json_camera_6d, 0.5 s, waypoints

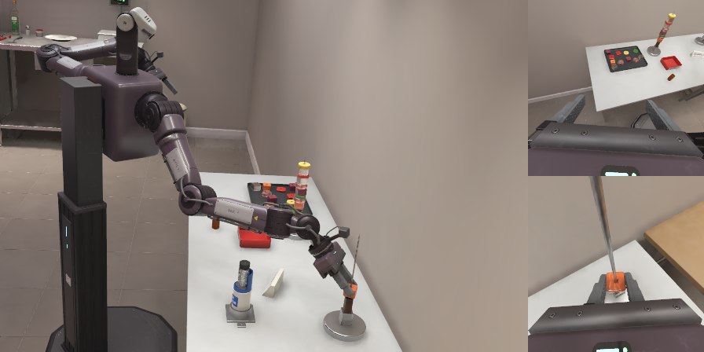R 237 306 1515, 59 81 5, -35 31 -88, 32. L -401 -347 2347, 66 74 13, -21 34 -92, 110. Base. Camera 950, 10 -93 -37
{"right": {"position": [0.237, 0.306, 1.515], "rotation": [0.728, -0.503, -0.467, -0.354, 0.308, -0.883], "gripper": 0.032}, "left": {"position": [-0.401, -0.347, 2.347], "rotation": [0.723, -0.575, -0.382, -0.210, 0.344, -0.915], "gripper": 0.110}, "base": [0.000, 0.000, 0.000]}

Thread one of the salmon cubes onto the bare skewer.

{"right": {"position": [0.236, 0.311, 1.517], "rotation": [0.727, -0.503, -0.467, -0.354, 0.307, -0.883], "gripper": 0.066}, "left": {"position": [-0.401, -0.347, 2.348], "rotation": [0.723, -0.576, -0.382, -0.210, 0.342, -0.916], "gripper": 0.110}, "base": [0.000, 0.000, 0.000]}
